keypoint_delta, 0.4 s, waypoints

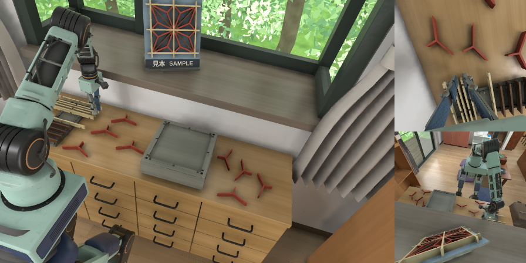R -384 860 990, 0 100 -1, -25 -1 -97, 18. Base. Camera 934, 8 69 72, 99 -12 0

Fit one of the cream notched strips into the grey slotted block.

R504525500500500501499500501 B500500500
